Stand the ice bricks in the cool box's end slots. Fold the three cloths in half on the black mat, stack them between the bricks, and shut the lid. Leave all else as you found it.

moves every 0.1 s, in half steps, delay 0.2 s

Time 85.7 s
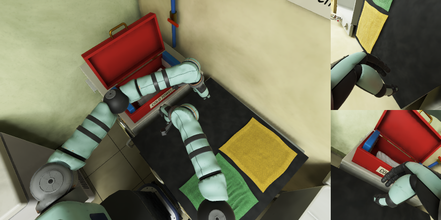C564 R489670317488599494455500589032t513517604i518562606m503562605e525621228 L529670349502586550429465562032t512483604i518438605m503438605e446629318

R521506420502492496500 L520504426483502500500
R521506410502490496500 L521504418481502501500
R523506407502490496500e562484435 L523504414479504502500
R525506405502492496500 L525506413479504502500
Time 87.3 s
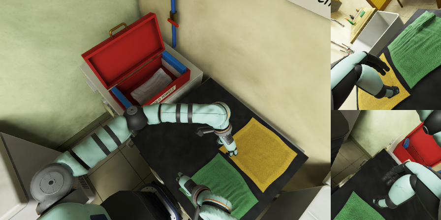C564 R507676249500600501436499576038t513514604i518565606m503565605e561615172 L548676284500600501435499576038t512486604i518435605m503435605e463637305

hold
hold
hold
hold
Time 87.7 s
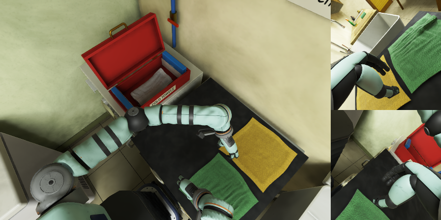C564 R507676248500600500435500576038t513514604i518565606m503565605e561615171 L549676283500600500435500576038t512486604i518435605m503435605e463637304

R497498502
R498498504 L496498501
hold
hold
hold
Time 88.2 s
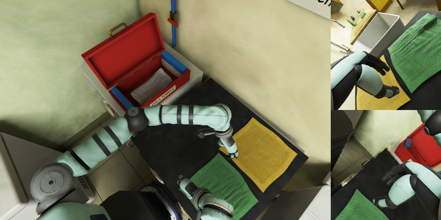C564 R507677249500600500435500576038t513514604i518565606m503565605e561615172 L549677283500600500435500576038t512486604i518435605m503435605e463637305

R496508498 L496508498
R494522499 L496520498499502498500
R496540501500502500500 L497538495496502498500
R494556499500504500500e501532512 L495554493496502498500
R493566500499504498500 L493568493496504498500
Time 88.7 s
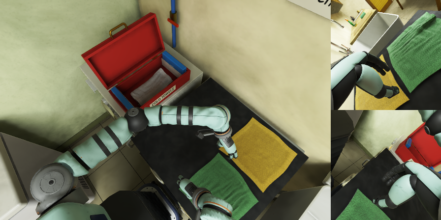C564 R507680249500600500435500576038t513514604i518565606m503565605e561619173 L548680283501600500436501577038t512486604i518435605m503435605e462641304

R493572500499504498500 L494572492497504495500
R494566499 L494566492498504497500
R493552497502502499500 L494554495499502498500
R496536498 L495536496499500498500
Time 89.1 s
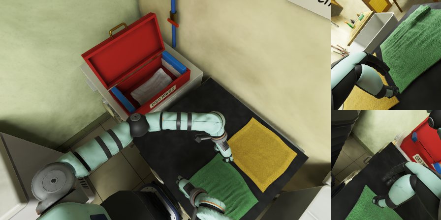C564 R506696249500600499438501578038t513514604i518565606m503565605e561628176 L548696282503600496438504578038t512486604i518435605m503435605e462650301

R496524498 L496522498
R497514499 L497512499
R498506501 L497506499
L497504499
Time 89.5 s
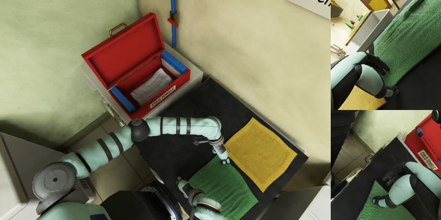C564 R506703249500600500438500579038t512514604i518565606m503565605e561634176 L548704281503600496438505579038t512486604i518435605m503435605e462654299

R499502498
hold
Rt501501500 Lm501500501
R500502500t501504500i500496500m500497500 Lt501496500i500502500m501502500
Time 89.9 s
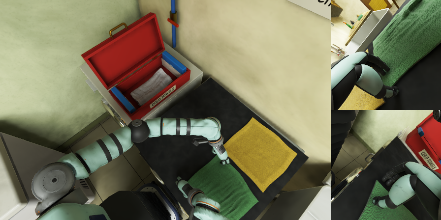C564 R506704249501600500438501579039t512514604i518565606m503565605e561634176 L548704281503600496438505579038t512486604i518436605m503435605e462654299

Rt501506500i500494500m500495500 Lt500494500i500504500m500505500
Rt500505500i500494500m500495500 Lt500495500m500505500
Rt500502500i500494500m500495500 Li500504500
Rt500499500i500494500m500495500 Li500504500m500505500
Rt500499500i500494500m500495500 Lt501494500i500504500m500506500
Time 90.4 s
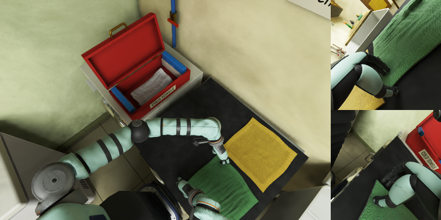C564 R506704248501600500438501579032t512515604i518558606m503559605e561633176 L548704281503600496438505579036t512486605i518438605m503437605e462654299

Ri500494500m500495500 Lt500499500i500505500m500501500
Ri500493500m500495500 Li500505500
Ri500493500m500495500 Li500505500
Ri500493499m500494499 Li500506500
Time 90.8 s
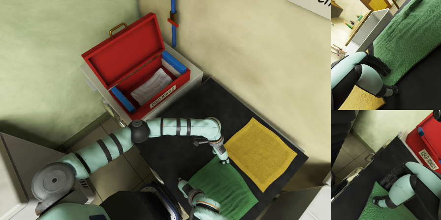C564 R506704249501600500438501579026t513514604i518551606m503553605e561634176 L548704281504600496439506579033t512485605i518441606m503438606e462654299

Ri500493499m500494499 Li500507500
Ri500494499m500495500 Lt501496500i500504499m500502500
Ri500495499m500496500 Lt501491499i500507498m500504499
Ri500496499m500496500 Lt501486498i500511497m500505499
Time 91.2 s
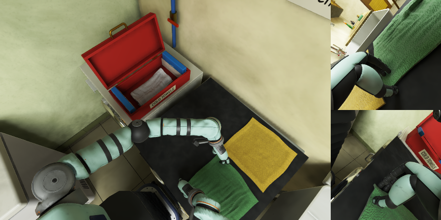C564 R506704249501600500438501579018t513514604i518543605m503546605e561634176 L548704281504600495438506579032t512485605i518442607m503438606e462654299

Ri500497499m500495500 Lt501485497i500512497m500506499
Rm500495500 Lt501488497i500512497m500506499
Rm500495500 Lm500506499
Rt500509500i499500500m500499499 Lt500495499i499509498
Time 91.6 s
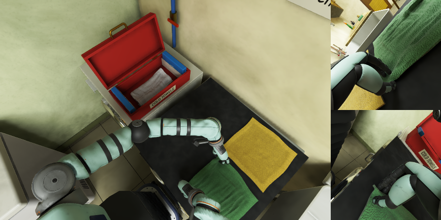C564 R506704249501600500438501579013t513514604i518539604m503541605e561634176 L548704280504600495438506579014t514472602i518448605m503442605e462654299

Rt501514498i499496498m501498498 Lt500496499m500505499
Rt501519497i499493497m501497498 Li499508498
R497502502501500502500t501519497i499492497 L496502505501500502500t500496499i500509497m501505499
R497500502508500509500t501517497m500497499 L496500505510500508500t500496499
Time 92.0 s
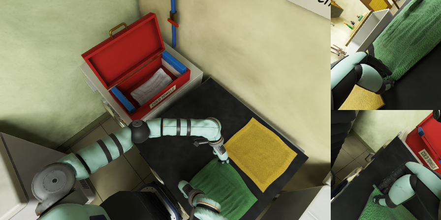C564 R506704248501600500438501579007t512518604i518537603m504538604e561633176 L548704280504600495439506579008t514468602i517450605m503446604e462654299

R498498501517500515500t502516496i498494497m500496499 L497498502520500515500
R499496498524500517500t502516496 L497496499525500519500t500495499i499508497m500503499
R499496498521500517500 L499494498524500517500i499508498
R497492499512500511500t501516496 L498488501515500511500m500502500
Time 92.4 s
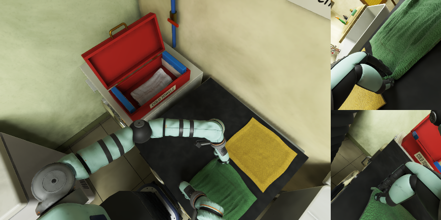C564 R506703248492599510439487578001t513521604i519535603m504536604e561636169 L548703280495600507439491579005t513468602i518452604m504448604e466650297

R496486501504500502500i497496498 L497482502507500503500t501494498i500508497m500502500
R497468499497500495500 L497464499499500496500i500508497m500502500
R499448496490500492500t502516496i498494497 L499448496496500491500t501493498m500502500
R502438492489500491500t502515496 L500438493493500490500i499508497e492476520
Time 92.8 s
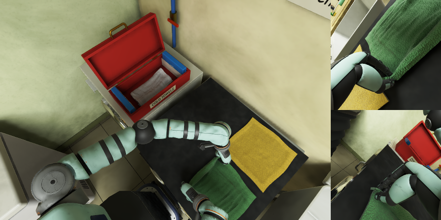C564 R506700248490598514439483577001t512523604i517537604m504536604e562635167 L548700281491599513439484578004t514468602i518454605m504450604e467646297

R502438492489500491500 L502436492490500490500m500502500e494476516
R501448494490500492500 L503448493492500491500i499509497e497484509
R501464497492500496500 L501464494494500495500t500492498m500502499
R499482498 L499482496m500502499
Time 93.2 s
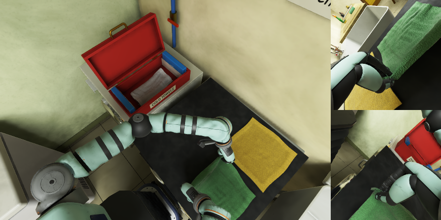C564 R508687247496600506439493579001t512523604i515537603m504537604e562622168 L549687279498600508438493578003t514468603i518454605m504451604e465641301

Li499509497
Li499510496m500503499
L497496499t501491497
hold
hold
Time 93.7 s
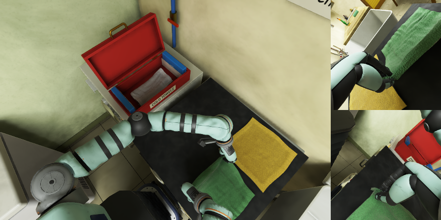C564 R508685246496600504439494579001t512523604i515537603m504537604e562620169 L550685279499600507438494578003t513468603i518454605m504452604e465641301

Li499510496
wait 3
R494486502 L495486503499500498500
R490472507499498498500 L491472508
R487454513 L484452516499498498500
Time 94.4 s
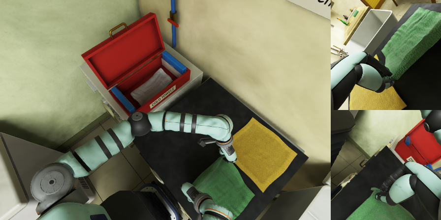C564 R508684247496600504439494579001t512523604i515537603m504537604e562620169 L550684279500600506438495578003t513468603i517454605m504452604e465640302

R486436519498498497500 L480434524497496499500
R483418524496496498500 L477418530496496498500
R481406525496494498500 L475408531498496497500
R484404523498494497500 L478404527498496497500t501491497
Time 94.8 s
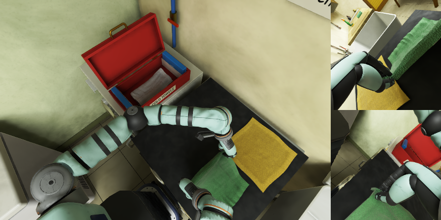C564 R506671250498600502437497577001t512523604i515537603m504537604e560611173 L546671284501600505436497577002t513468603i517454605m504452604e461634307

R490406517499496498500 L483404524496496498500
R497418507499496498500 L492416513497496499500
R504434499499496498500 L499432503497496499500
R504464499498496501500 L499464503500496500500
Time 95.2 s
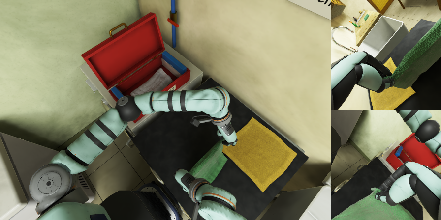C564 R504652254500600501434499575001t512523604i515537603m504537604e557601175 L543652289503600503434500575002t513468603i517454605m504452604e458625310

R497494507e498498508 L492494510500496500500
R479520526 L475520527
R458532545 L457532547
R443528561501500497500 L442528564e449518535
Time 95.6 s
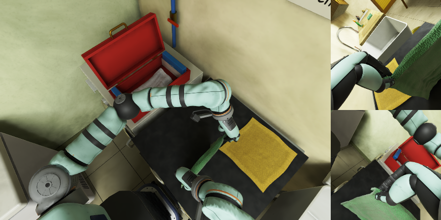C564 R503649257499600500432499574001t512523604i515537603m504537604e556599179 L541649292502600502432500573002t513468603i517454605m504452604e456624312

R435520571 L435520571
R430516572 L430514572
R430514572503500501500 L432514571501500502500
R437522567505500504500 L439522566505500504500
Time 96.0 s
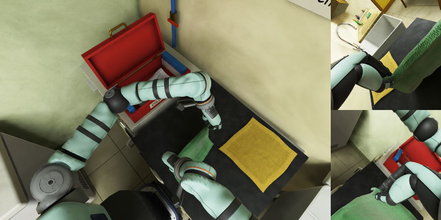C564 R490655272500600499432501573001t512523604i515537603m504537604e549600198 L528655307503600502432501573002t513468603i517454605m504452604e442627320

R444532560509500506500e462532565 L446532559507500507500m500503499
R452546550511500509500e470542552 L453544549510500510500
R459556543513500513500e479554541 L459554543512500511500
R464562539516502513500e487566531 L464560539513500513500
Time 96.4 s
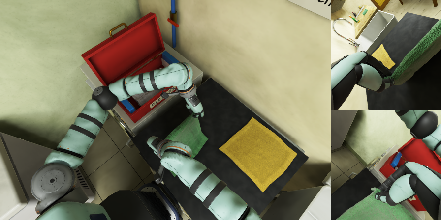C564 R477662286496600503432495573001t512523604i515537603m504537604e541606212 L516662321499600507432494573002t513468603i517454605m503452604e432630323

R466562538516502513500e486568526 L466560538515500514500
R467556533516500513500 L467556533515498514500
R470548528515500511500 L472546526512498511500
R479534519510500508500 L481530518510500508500
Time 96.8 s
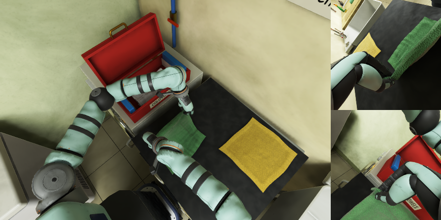C564 R469676295487598514433481572001t512523604i515537604m504537605e537619219 L508676330489598517433480571002t513468603i517454605m503452604e429634324

R487520509506500505500 L488518511i500510496
R494508502 L492506503504500502500t501490496
hold
L501496497
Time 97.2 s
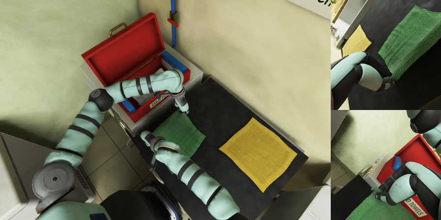C564 R466682299482597518434474571001t512524604i515537604m504537605e535626221 L504682334485597521434474570002t513468603i517454605m503452604e427636324

hold
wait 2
L501496494
R501496494
hold
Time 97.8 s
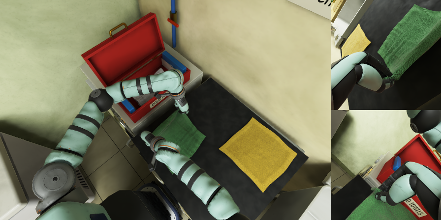C564 R466682299482597519434474571001t512524604i515537604m504537605e535626221 L505682334485596522434474570002t513469603i517455605m503453604e428636324

hold
R499498496
L501496497
R503496493 L503496493
R508496487503500501500 L508496487
R519494478504498502500 L519494478502498503500
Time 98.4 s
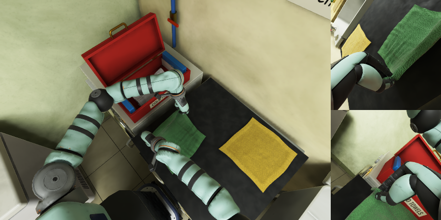C564 R466682298482597519434474571001t512524604i515537604m504537605e536626220 L505682334485596522434474570002t513469603i517455605m503453604e428636324

R532494466506498505500 L532492466506496505500
R544496455510498510500 L542494455511496509500
R550500446515498514500 L549500444515498514500
R553508442516498516500 L553506442516498516500
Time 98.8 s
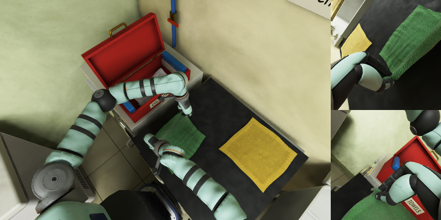C564 R472681294479595522434470569001t512524604i515537604m504537605e544629212 L510681329482595524433470568002t513469603i517455605m503453604e435635322

R549520444516498516500 L549516444517498515500
R543528449515498514500 L543528449516498513500
R537536455512498511500 L537536455512498511500
R532542461508498509500 L532538461508498509500
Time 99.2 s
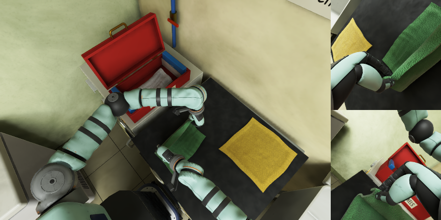C564 R483684282468589533438454564001t512524604i515538604m504537605e554642194 L521684317470589535437454562002t513469603i517455605m503453604e450634315

R525542469506498505500 L526540467505498504500
R521538474 L522538473
R515532480500498500500 L517532479
R511524485 L511524485500500500500
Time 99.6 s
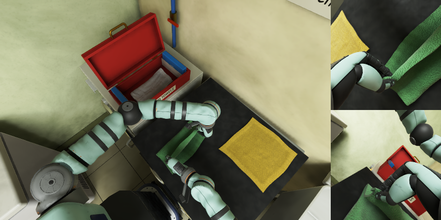C564 R490693275463585538440447560001t512524604i515538604m504537605e553659180 L528693310465585539439447559002t513469603i517455605m503453604e459638308

R508516490 L505514489
R503508493 L503506493502500499500
L499502496
hold
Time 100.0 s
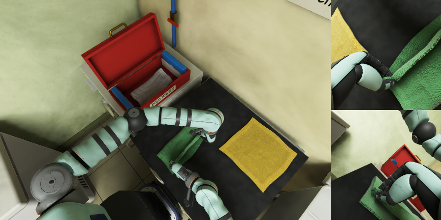C564 R493699272462585537440447560001t512524604i515538604m504537605e551663176 L531699307464585539439447559002t513469603i517455605m503453604e461640305

L497496499
hold
hold
hold
R497498499 L496496501
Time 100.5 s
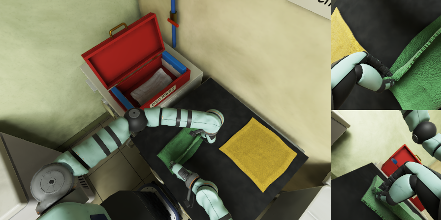C564 R493699272462585537440447560001t512524604i515538604m504537605e551663176 L531699306465585540438447558002t513469603i517455605m503453604e461640305

R497498502
hold
R497496499
hold
hold
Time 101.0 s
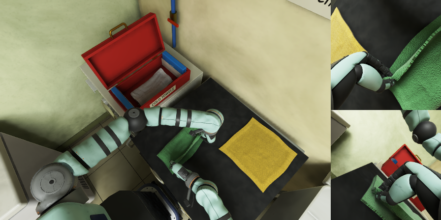C564 R493699272462585537440447560001t512524604i515538604m504537605e551663177 L531699307465585540438447558002t513469603i517455605m503453604e461640305

hold
Rt502509498i502497499m500502500 Lt501494498i500503499m500498500
Rt501500500i503510502m499511500 Lt500506500i500491500m500490501
Rt501492500i502522502m500524500 Lt500514501i500483500m500485501
Rt500490500i501525500m500521500 Lt500516501i500482500m500486501
hold
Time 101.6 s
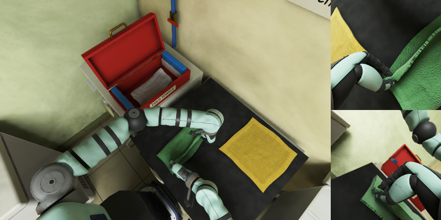C564 R493699272462585537440447560011t513523604i517546606m503548605e551663177 L531699307465585540438447558015t513474604i518448605m503445605e461640305

Rt500496500i500510499m500507500 Lt500505500i500495500
Ri500503500
hold
hold
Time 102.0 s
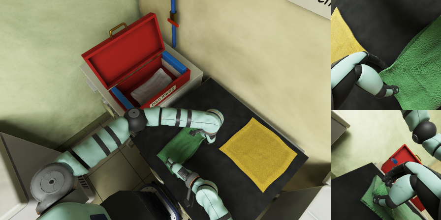C564 R493699272462585537440447560036t513515604i518564605m504563605e551663177 L531699307465585540438447558036t513485604i518436605m503436605e461640305

hold
R501494497499500498500 L498494497499500498500
R501490494498500497500 L499492496496500498500
R499484496494500495500 L501484494494500495500
R499474498490500490500 L499474496490500490500
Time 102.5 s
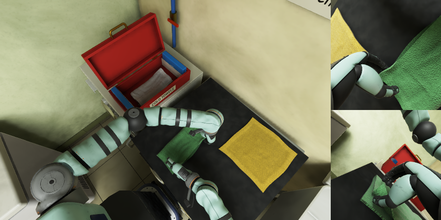C564 R493698272463586536439448560036t513515604i518564605m504564605e552662177 L531698306465586538438448559036t513485604i518436605m503436605e461640306

R494462502485500486500e524410542 L493462505485500486500
R487452509483500482500e518388558 L486454512483502482500
R476448521481500479500 L475450520481502479500
R466450528477500477500 L467448530477500477500
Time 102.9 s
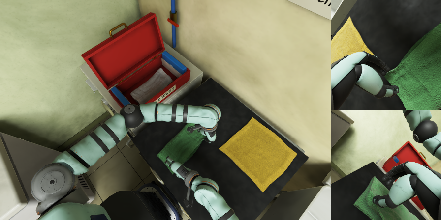C564 R493691272472592528435461565036t513515604i518564605m504564605e557643185 L530691307475592530434461564036t513485604i518436605m503436605e455639311

R459454535476500475500 L460454537477500477500e432500539
R455460541476500475500 L455462541477502477500e432504535
R457470537478500479500 L457470539479502480500
R462478533483500482500 L462478536481500484500
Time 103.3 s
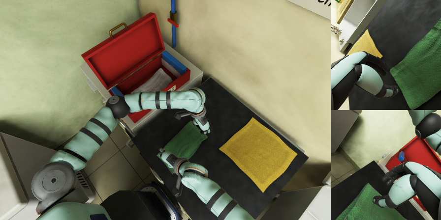C564 R486682279489599511430485570036t513515604i518564605m504564605e550621204 L523682314492599514429485569036t513485604i518436605m503436605e440639320

R473484524489500488500 L473486524487500487500
R482488512493500493500 L482490512492500491500
R491492504497500495500 L492494506
L499496498
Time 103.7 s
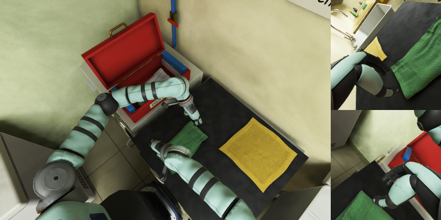C564 R479679285499600500429499570036t513515604i518564605m504564605e541614215 L517679320502600503429499570036t513485604i518436605m503436605e430641323

hold
hold
hold
hold
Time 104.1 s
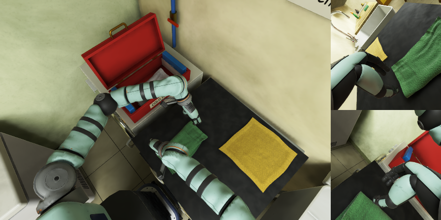C564 R479679286500600500429500570036t513515604i518564605m504564605e540614215 L517679320502600503429500570036t513485604i518436605m503436605e430641323

hold
R501498494 L501496494
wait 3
R500506500499500498500 L499508498497502499500
R500518500496502498500 L498520501495502496500
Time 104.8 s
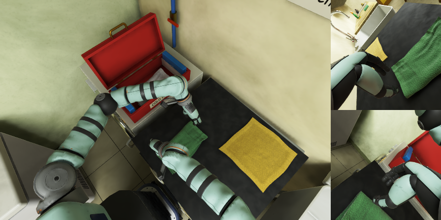C564 R479679285500600500429500570036t513515604i518564605m504564605e540614215 L517679320502600503429500570036t513485604i518436605m503436605e430641323

R501536502494502495500 L499536506494500495500
R503550505492502491500 L498550508491502494500
R503560505490502490500 L498560508487502492500
R503564505490502490500 L500564507487502492500
